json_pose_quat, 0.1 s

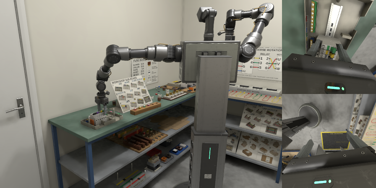R 419 -260 531, 0 0 -100, 90 -44 0, 110. L 124 762 79, 0 0 -100, -61 -80 0, 58. Base. Camera -1441 377 635, 97 5 -25, 5 -100 -1
{"right": {"position": [0.419, -0.260, 0.531], "rotation": [0.001, -0.847, -0.531, 0.001], "gripper": 0.110}, "left": {"position": [0.124, 0.762, 0.079], "rotation": [0.002, -0.948, 0.320, 0.000], "gripper": 0.058}, "base": [0.000, 0.000, 0.000]}

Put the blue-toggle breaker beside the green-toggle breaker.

{"right": {"position": [0.420, -0.260, 0.530]}, "left": {"position": [0.126, 0.761, 0.106], "gripper": 0.065}}
